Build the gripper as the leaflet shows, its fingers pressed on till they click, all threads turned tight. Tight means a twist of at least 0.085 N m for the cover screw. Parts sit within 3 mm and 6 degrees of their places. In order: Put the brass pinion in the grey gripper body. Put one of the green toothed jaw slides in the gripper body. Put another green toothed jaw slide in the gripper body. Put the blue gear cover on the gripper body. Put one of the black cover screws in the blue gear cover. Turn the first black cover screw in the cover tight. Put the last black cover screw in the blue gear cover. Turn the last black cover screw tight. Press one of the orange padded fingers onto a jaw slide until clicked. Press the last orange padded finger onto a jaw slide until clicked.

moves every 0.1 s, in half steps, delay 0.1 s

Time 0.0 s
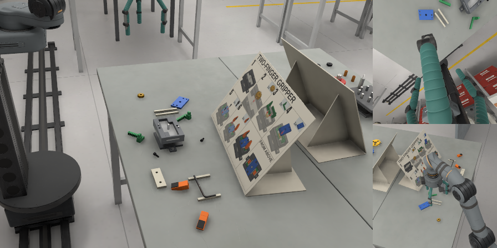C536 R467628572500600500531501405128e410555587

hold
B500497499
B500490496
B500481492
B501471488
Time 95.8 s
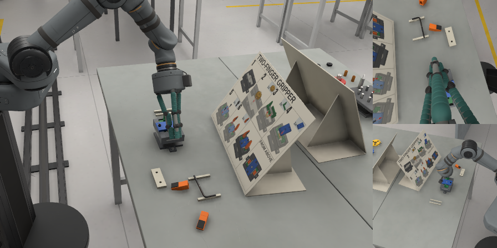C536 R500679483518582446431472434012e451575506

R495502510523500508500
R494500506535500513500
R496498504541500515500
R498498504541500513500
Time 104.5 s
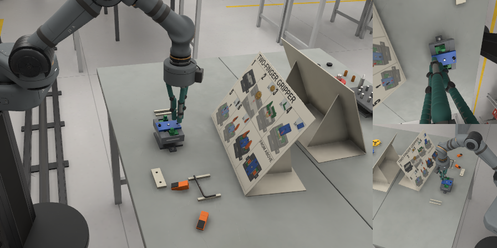C536 R502675502500600499434499425012e453569493

R500510500
R500510500
R500512500
R500512500
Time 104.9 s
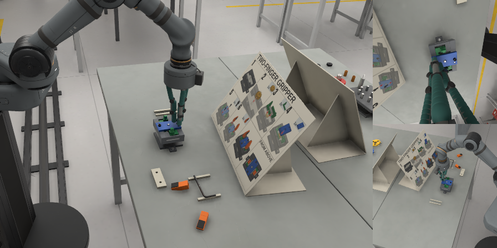C536 R502677502500600499434499425012e454570493

R500510500
R500510498
R500500500
hold
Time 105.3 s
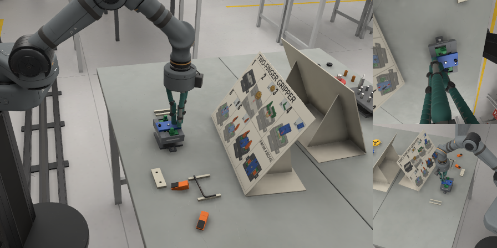C536 R502679502500600499434499425012e454571493

hold
hold
hold
hold
R500500498500500500510
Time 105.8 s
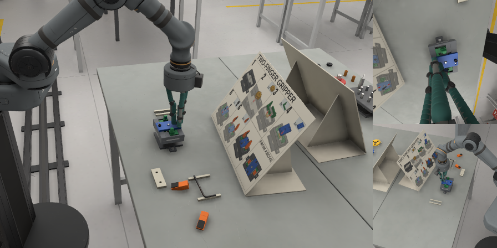C536 R502679502500600499434499425012e454571493

R500500498500500500509
hold
hold
hold
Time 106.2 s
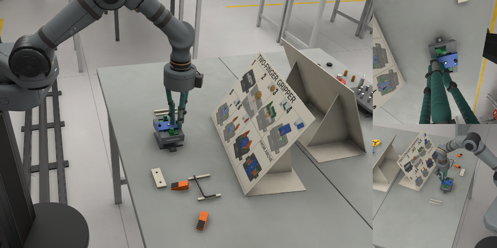C536 R502678502500600499434499425021e454570493

R500500504
R499498508502500500500
R499498510
R498498506502498500500
R498500504500466500500
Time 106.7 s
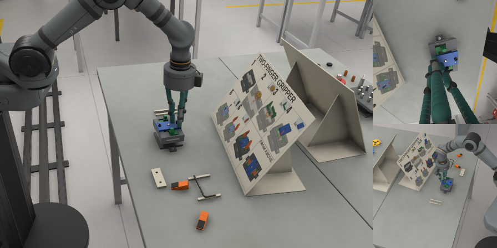C536 R501678504500600500434500425021e453570493

R500500500500426500500
R500500500500404500500
R500500498500400500500
R500500500498400500500
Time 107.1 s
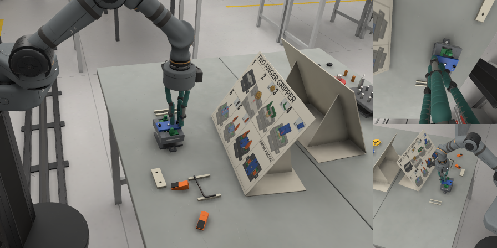C536 R501678504500600500492500400021e453570493

R500500500498400500500
R500500502500400500500
R500500500500400502500
R500500498498400500500
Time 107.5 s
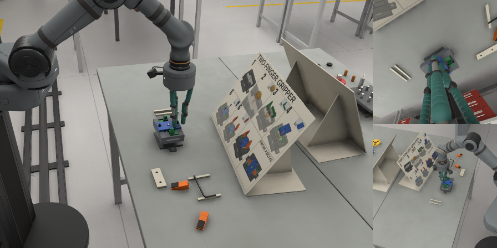C536 R501678504500600500562500422021e453570493

R500500500498402500500
R500500500500432500500
R500500500500472500500
hold
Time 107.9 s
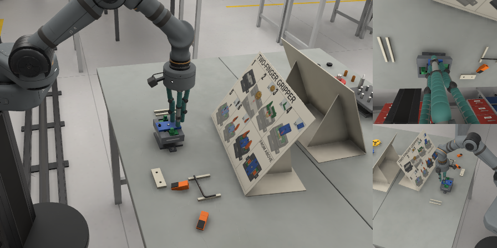C536 R501678504500600500592500461021e453570493

R500500500500500500479
hold
R500500500
hold
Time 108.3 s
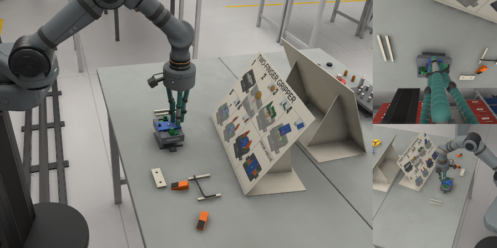C536 R501678504500600500592500461011e453570493

hold
hold
R502500500500504500500
R502500500500538500500
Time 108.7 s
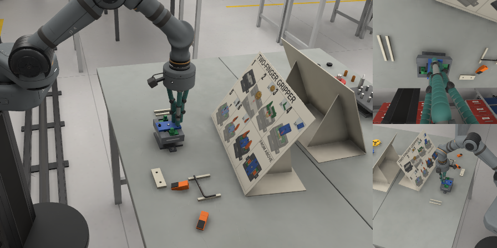C536 R501678504500600500591500460009e453570493

R502500500500580500500e498504498
R502500500500602500500
R502500500502608500500
R502500500502610498500
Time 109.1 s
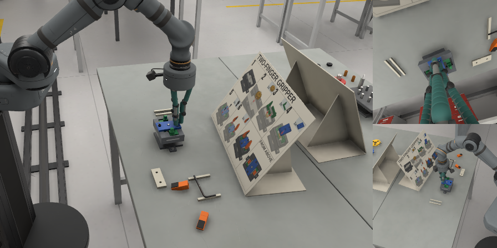C536 R501678504499600500545500411009e454571493

R502500500500610498500
R502500500500610500500
R502498500502610500500
R502498500502608498500
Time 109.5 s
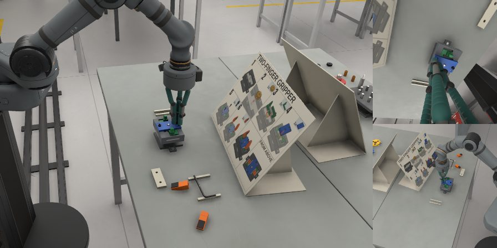C536 R501678504499600500465500406009e454570494

R502498500500610498500e498500500
R502498500500610500500
R502498500500610500500
R502498500502608498500
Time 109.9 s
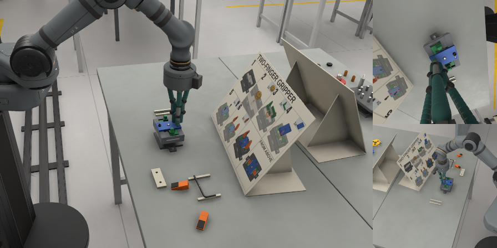C536 R501678504499600500408499462009e454570494

R500498500500608498500
R500498500500610500500
R502498500500610500500e498502498
R500498500500610500500
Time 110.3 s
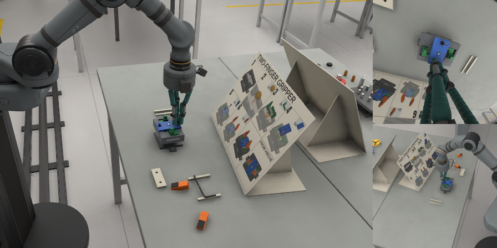C536 R501678504499600500409500542009e454570494

R500498500502608498500
R502498500500610498500
R502498500500608500500
R502498500500572500500
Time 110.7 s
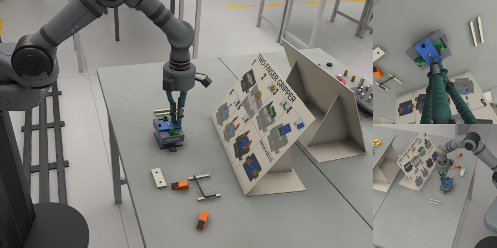C536 R501678504500600500468500595009e454569494

R502498500500526500510
R502498500500468500507
R502498500500420500500
R498500500500394500500
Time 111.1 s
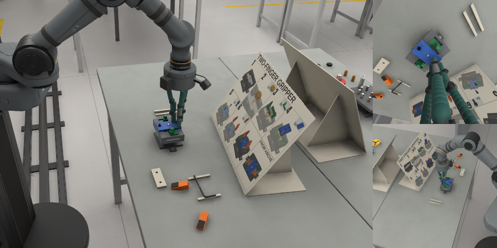C536 R501678504500600500453500588016e454569494

R498500500500390500500
R498500500500390500500
R500500500498388500500
R500502500498388500500
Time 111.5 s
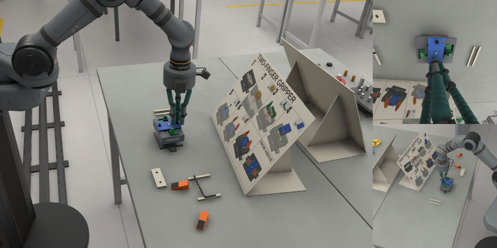C536 R501678504500600500403500524016e454569494

R500500500500390500500e498508494
R500500500500390500500
R498500498500388500500
R500500500500390500500
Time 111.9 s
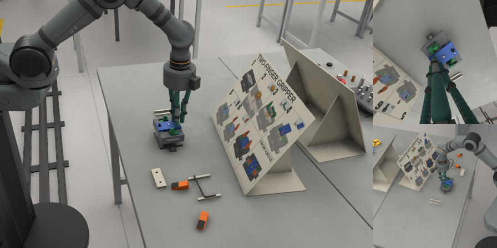C536 R501678504500600500417500445016e453570493

R500500502500390500500
R500500500498390500500
R500500500498390500500
R500500500500390502500
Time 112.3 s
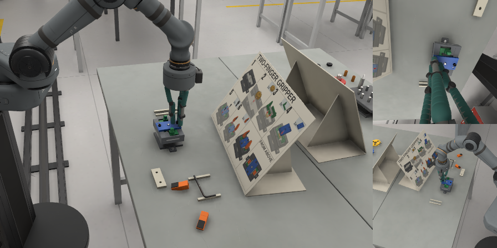C536 R501678504501600500484500401016e453570493

R500500500500390502500
R500500500498390500500
R500500500498388500500
R500500500500388500500e500506496
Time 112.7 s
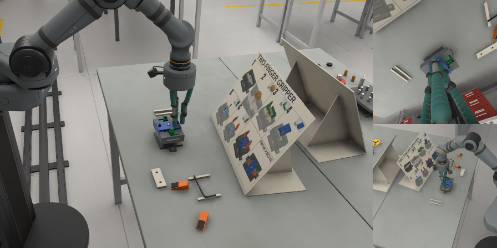C536 R501678504500600500562500422016e453570493

R500500500500390500500
R500500500500390500500
R500500500498390500500
R500500500498390500500
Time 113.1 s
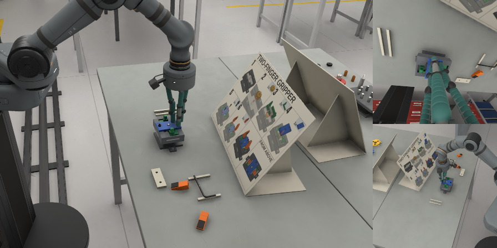C536 R501678504500600500600500492016e453571493

R500500500500390500500
R500500500500390500500
R500500500498390500500
R500500500498390500500e498506498
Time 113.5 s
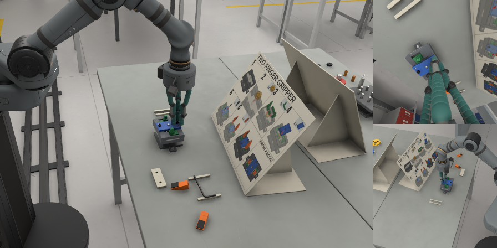C536 R501678504500600500573500568016e453571493

R500500500500392500500
R500500498500426500500
R500500500500470500500
hold
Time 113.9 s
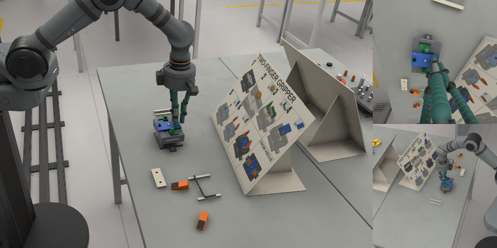C536 R501678504500600500527500596016e453571492

R500500500
R500500498500504500484
R500500498500538500500
R500500500500580500500
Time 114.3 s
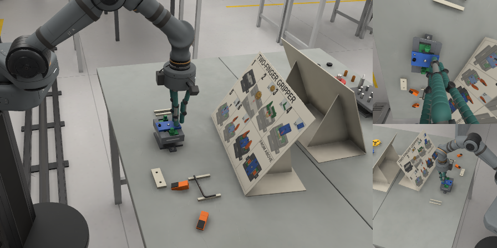C536 R501678504500600500538500592010e453571493

R502500500500604500500
R502500500500610500500
R502500500500610500500
R502500500502612500500
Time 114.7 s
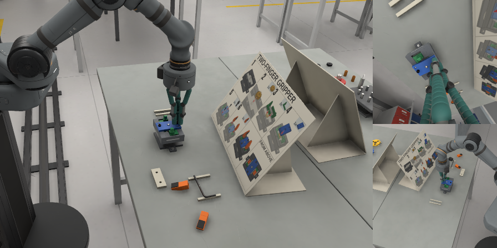C536 R501678504500600500593500537009e453571493

R502500500502610500500e496504494
R502500500500612500500
R502500500500612498500
R502500500502610498500
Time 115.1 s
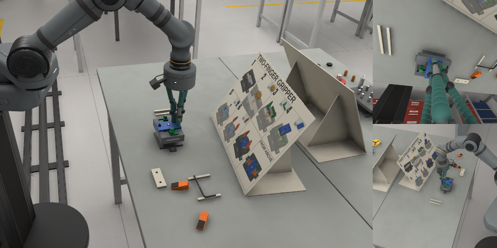C536 R501678504500600500590500456008e453571493

R502500500502608500500
R502500500502610500500
R502500500500610500500
R502500500500612500500
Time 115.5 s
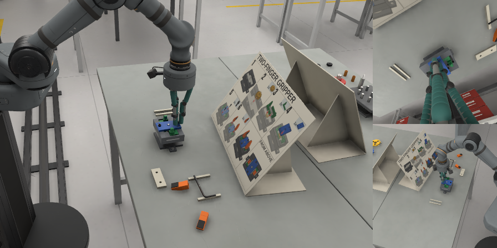C536 R501678504500600500529500404009e454570493

R502500500500610498500
R502500500500610498500
R502500500502612498500e498502496
R502500500502610500500
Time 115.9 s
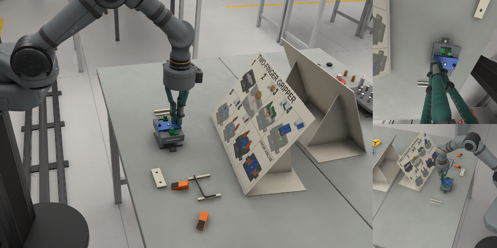C536 R501678504500600500449500414008e454570494

R502498500502610500500
R502498500500610500500
R502498500500612498500
R502498500500612498500
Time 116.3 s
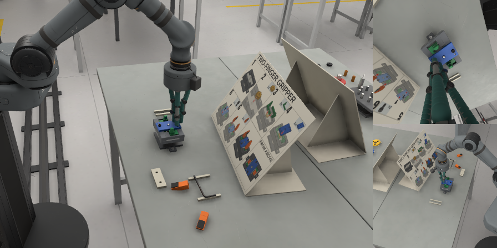C536 R501678504500600500402500479008e454570494

R502498500500610500500
R502498500500610500500e498502498
R502498500500612498500
R500498500500610498500
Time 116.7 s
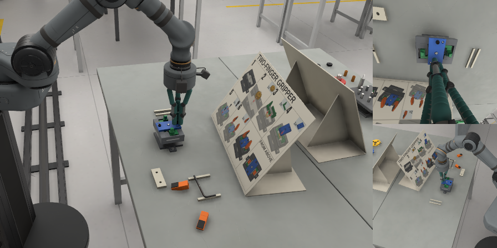C536 R501678504500600500419500559009e454570494

R502498500500610500500
R502498500500608500500
R502498500500572500500
R502498500500526498510
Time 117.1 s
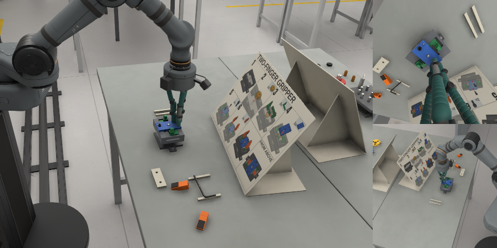C536 R501678504499600500477500597009e455569494

R502498500500468498507
R500498500500420500500
R498500500500394502500
R500502500500388500500
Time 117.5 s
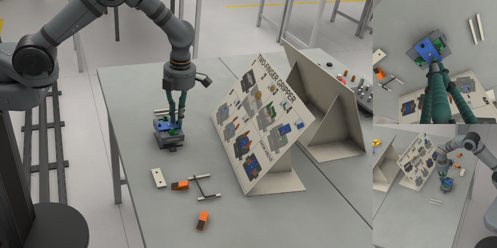C536 R501678504500600500428500569016e454569494

R500500500500390500500
R498500500498390500500
R500500500498390500500
R500500500500388500500e498508494
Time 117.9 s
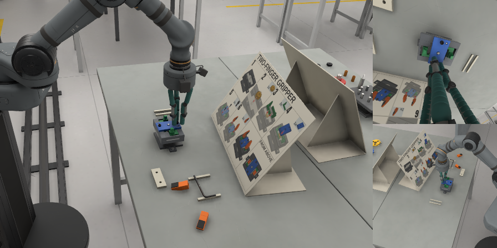C536 R501678504500600499400500494016e454569494

R500500500500388500500
R498500498500390500500
R500500500500390500500
R500500502498390502500
